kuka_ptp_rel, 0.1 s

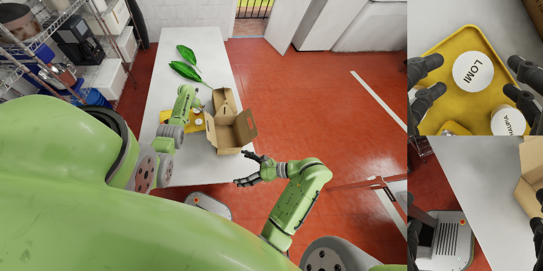R joints 10 -38 52 98 128 -162 85, 322 -54 229, -10 76 -64, 100 7 -7, 126, tips 18 -74 147, 18 74 147, -18 74 147, -18 -74 147. L joints 18 17 34 37 30 -78 92, 664 354 77, 40 -1 -92, 0 -100 1, 67, tips 18 42 147, 18 -42 147, -18 -42 147, -18 42 147. Torso joints 787. Base. Camera 92 29 836, 44 21 -87, 43 -90 0

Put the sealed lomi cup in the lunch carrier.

L: PTP_REL {A1 -0.03, A2 1.79, A3 -2.43, A4 -1.49, A5 -0.73, A6 2.61, A7 -1.21}
L: GRIP(61.2)
L: SET_thumb({thumb_x 0.0, thumb_y 2.9, thumb_z 0.0})
L: SET_index({index_x 0.0, index_y -4.9, index_z 0.0})
L: SET_middle({middle_x 0.0, middle_y -4.9, middle_z 0.0})
L: SET_ring({ring_x 0.0, ring_y 4.9, ring_z 0.0})
